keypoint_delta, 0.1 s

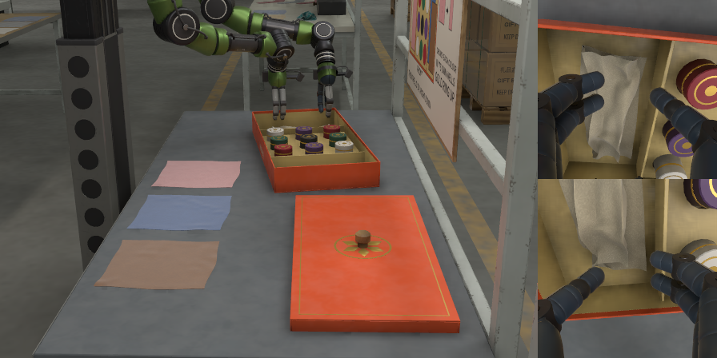R 17 588 2240, 0 100 0, 12 0 -99, 41, tips 0 -30 145, 12 28 147, -12 29 147. L 173 588 2259, 1 100 0, 12 0 -99, 41, tips 0 29 146, 12 -29 147, -12 -29 147. Base. Camera 1480, -1 34 94, 100 2 0

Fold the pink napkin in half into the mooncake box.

R500501501t500500500i500499500 L500500501500501495499501504t500500500i500501500m500500500 B500500500
